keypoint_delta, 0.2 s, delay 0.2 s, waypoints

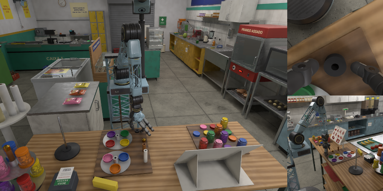R -57 864 1112, 0 100 1, 89 0 -45, 53, tips 0 -40 176, 30 124 157, 0 37 178, -30 124 157. Base. Camera 899, 0 45 89, 100 0 0

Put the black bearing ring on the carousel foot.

R499501499509500495493500503t500505500i500500500m500495500r500500500 B499500500
